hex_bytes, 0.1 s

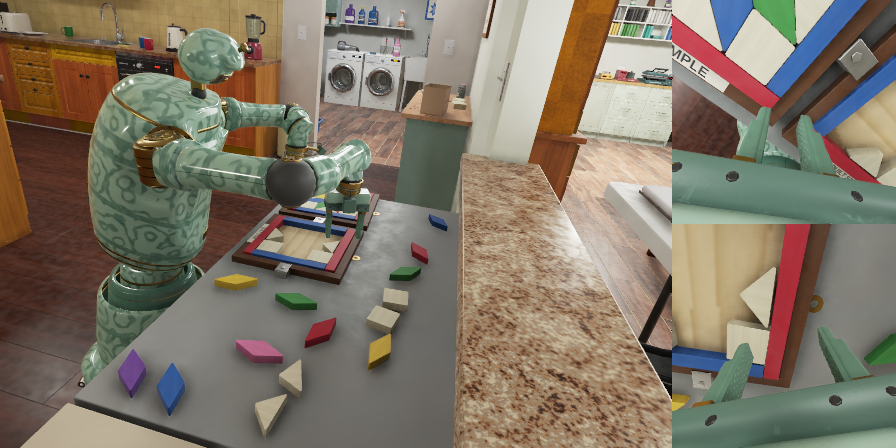R 61 507 1013, -2 100 0, 99 2 13, 70. L -91 507 1277, -1 100 -2, 24 -2 -97, 29. Base. Camera 592, 4 43 90, 100 -8 0

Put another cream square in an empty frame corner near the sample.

6B785E7FE7EF7FE8C95DD8A86FA7F7800800800BBF800800800
